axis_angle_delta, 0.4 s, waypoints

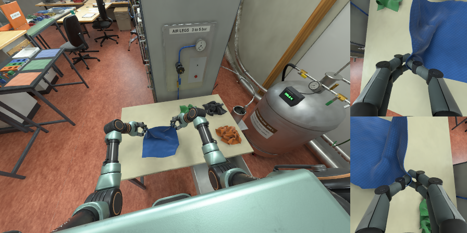R 583 -100 891, 35 50 -79, 92 0 40, 0, tips 0 -5 146, 12 6 148, -12 4 146. L 584 94 891, 35 -50 -79, -91 0 -41, 0, tips 0 4 145, 12 -2 146, -12 -2 147. Base. Head -12 52. Camera 128 -16 1579, 60 -13 -79, -21 -98 0

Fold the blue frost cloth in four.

right position: -2.6 0.0 3.8; rotation: 0.67 -0.11 0.73 0.7; thumb: 0.0 2.6 -1.6; index: 0.0 -2.3 -1.2; middle: 0.0 -1.8 -1.0
left position: -2.6 0.2 3.8; rotation: -0.81 -0.59 0.06 0.3; thumb: 0.0 -2.3 -1.4; index: 0.0 1.7 -1.0; middle: 0.0 2.1 -1.2
base: 0.0 0.0 0.0
head: 0.2 0.0
